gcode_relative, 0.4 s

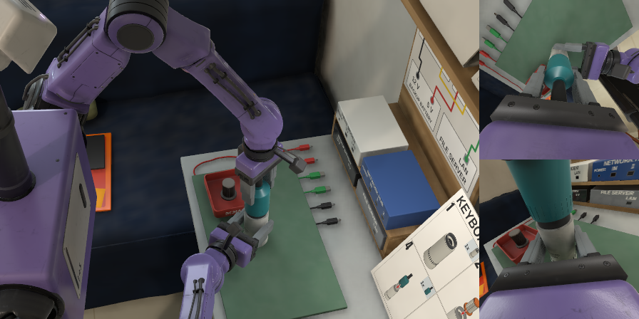R 450 236 74, 59 78 -19, 80 -60 0, 55. L 450 233 190, 0 0 -100, -71 -70 0, 53. Camera 356 -673 1314, 4 66 -75, 100 -5 1

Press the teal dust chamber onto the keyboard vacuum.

T1 G91 G1 X0.0 Y0.0 Z0.0 A0.0 B0.0 C0.0 S45.0
T2 G91 G1 X-0.1 Y-0.3 Z-5.2 A0.0 B0.0 C-31.1 S43.1
